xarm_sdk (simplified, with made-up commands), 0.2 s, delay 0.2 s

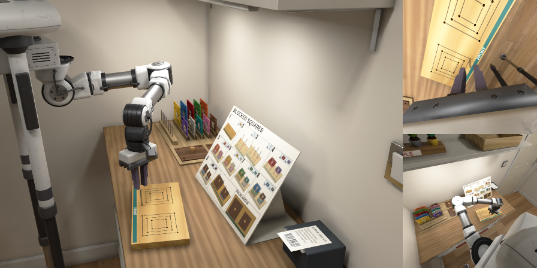R 363 -395 101, 0 0 -100, -96 -27 0, 18. Base. Camera -34 -1385 702, 49 78 -38, 85 -53 0
arm.set_servo_cartesian([362.9, -394.9, 101.5, 179.9, 0.0, -74.3])
arm.set_gripper_position(141)
base.move(0.0, 0.0, 0.0)

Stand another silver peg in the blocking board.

arm.set_servo_cartesian([413.5, -344.9, 114.7, 179.9, 0.1, -74.3])
base.move(-0.3, 0.0, 0.0)
